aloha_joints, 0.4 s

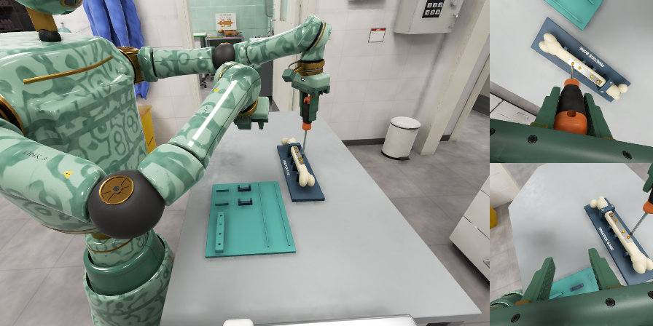R joints 82 12 -66 92 -116 79 -39, 477 119 1070, 1 71 -71, 100 -1 1, 50. L joints 97 19 -68 52 120 -132 -68, 638 204 1071, 6 3 -100, -56 83 -1, 33. Torso joints 321. Base. Camera 572 -495 1345, -15 82 -54, 99 16 -3
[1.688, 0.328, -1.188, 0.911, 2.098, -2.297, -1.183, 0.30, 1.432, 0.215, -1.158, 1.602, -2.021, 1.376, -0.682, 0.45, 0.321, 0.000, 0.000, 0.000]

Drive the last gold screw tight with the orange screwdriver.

[1.763, 0.346, -1.370, 0.904, 2.215, -2.225, -0.250, 0.00, 1.432, 0.215, -1.158, 1.603, -2.021, 1.376, -0.682, 0.45, 0.321, 0.000, 0.000, 0.000]
